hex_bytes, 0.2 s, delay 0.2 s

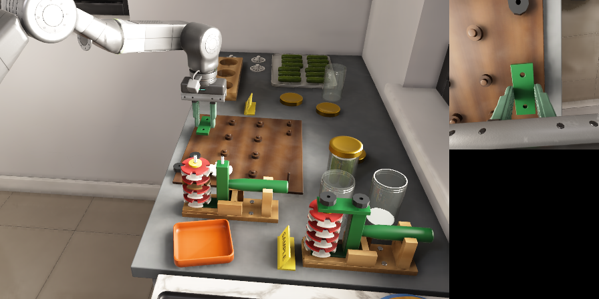R -57 551 965, 0 100 -1, -99 0 14, 31. Base. Camera 596, 0 55 83, 100 1 0

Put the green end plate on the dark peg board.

7FC80C898800800800CF1800800800
